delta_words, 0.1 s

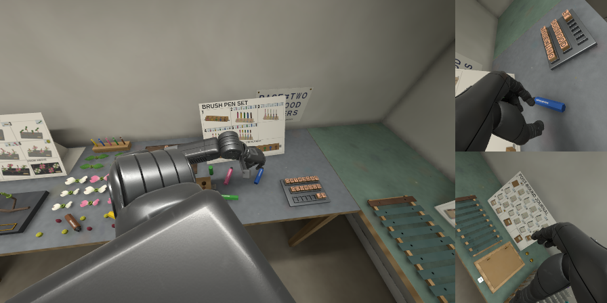R 604 189 -173, 0 100 0, 84 0 55, 96, tips 15 -12 123, 21 106 124, 4 106 125, -13 107 122, -28 104 102. L 107 562 398, -1 99 12, -94 3 -34, 15, tips 15 -26 124, 15 -68 126, 6 -44 74, -10 -40 66, -21 -39 60. Base. Head 57 48. Camera 670, 0 75 66, 100 0 0

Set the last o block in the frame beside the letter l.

R tipaway 0 L left 70 down 1 away 21 tipnear 2 ccw 19 close 1t500500500i500500500m500500500r500500500l500500500 B500500500
